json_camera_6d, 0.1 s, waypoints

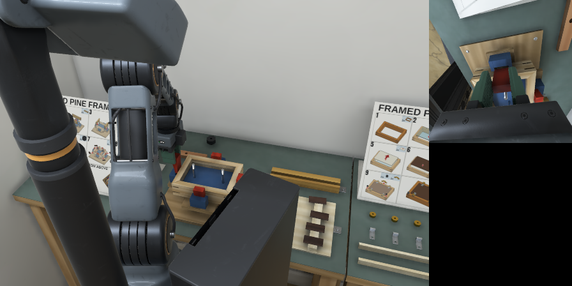R -129 37 1152, 4 79 61, 31 -59 74, 29. Base. Camera 882, -4 -79 -61
{"arm": {"position": [-0.129, 0.037, 1.152], "rotation": [-0.949, -0.162, 0.270, 0.313, -0.589, 0.745], "gripper": 0.029}, "base": [0.000, 0.000, 0.000]}

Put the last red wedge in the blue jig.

{"arm": {"position": [-0.126, 0.060, 1.169], "rotation": [-0.948, -0.164, 0.272, 0.315, -0.596, 0.738], "gripper": 0.000}, "base": [0.000, 0.000, 0.000]}
